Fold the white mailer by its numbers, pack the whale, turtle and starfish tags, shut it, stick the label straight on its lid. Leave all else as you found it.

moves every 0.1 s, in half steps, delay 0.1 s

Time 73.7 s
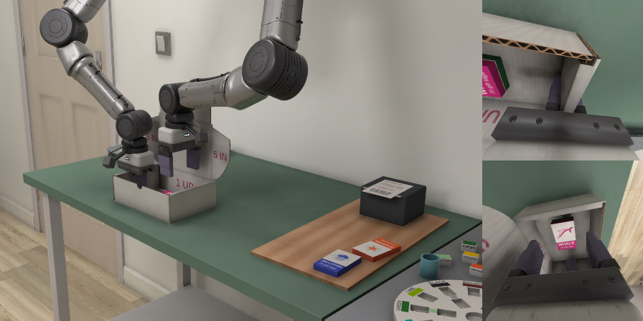C517 R466610591499600500433500426078e520538535 L428634625500600500426500567009e379530653

R586500422500516498500
R586502424500530498500
R584502424500540500500
R588502428500546500500
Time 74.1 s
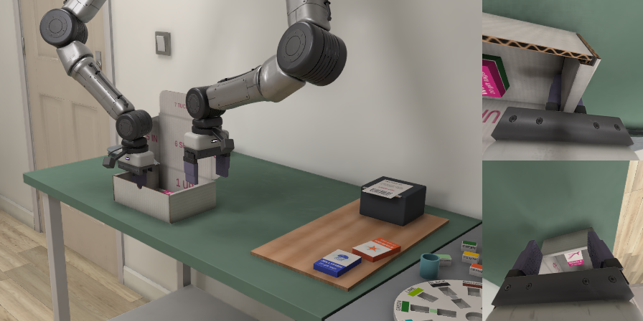C517 R484610575500600500420500441078e535528523 L428634625500600500426500567009e379530653

R592506434500546500500
R598512442500546500500
R602514450500546500500
R602516454500546500500e558454484
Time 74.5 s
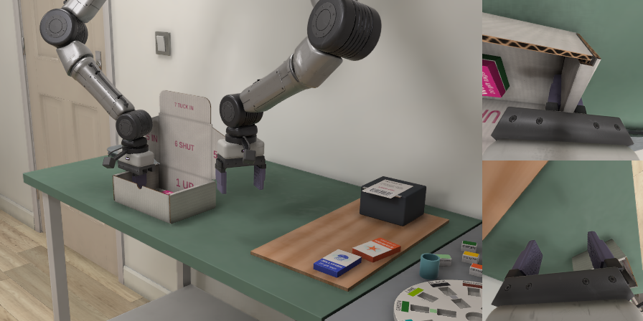C517 R504612562499600500404499472078e548515514 L428634625500600500426500567009e379530653

R602518456500546498500
R604518456498548498500
R602516454498548500500
R604516456500546500500
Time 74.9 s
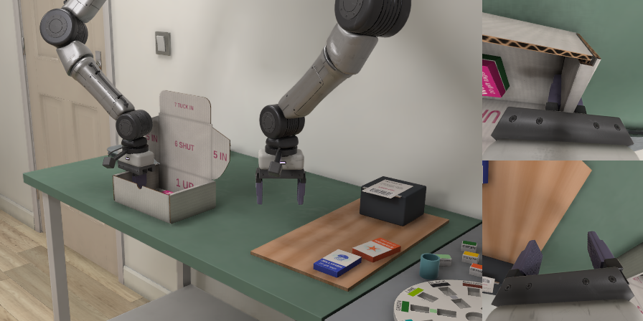C517 R526616553500600500400500508078e558506512 L428634625500600500426500567009e379530653

R604516456500546500500
R604516454500546500500
R602516454500546500500
R602516456500546500500
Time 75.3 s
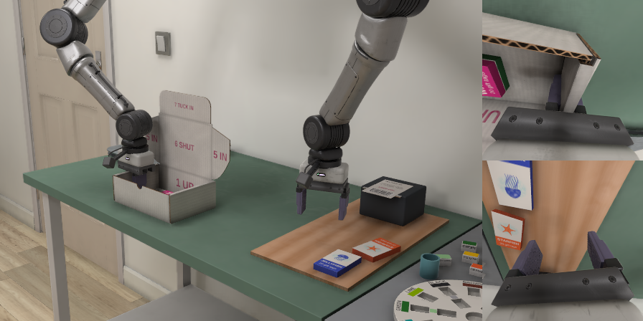C517 R549620543499600500409499542078e566500512 L428634625500600500426500567009e379530653

R594514460500546498500
R586512464500546498500
R568510470500546500500
R554508478500542500500
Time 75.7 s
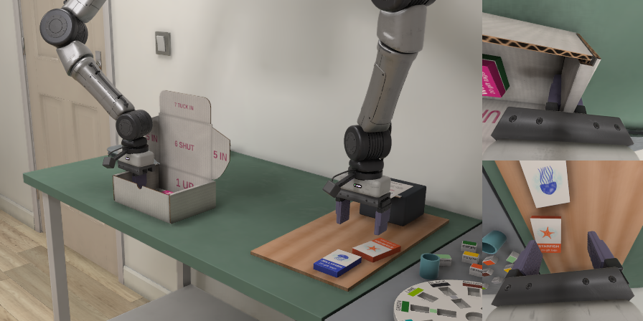C517 R567622536500600501429499570078e571497514 L428634625500600500426500567009e379530653

R528504488498526500500
hold
R500500500
hold
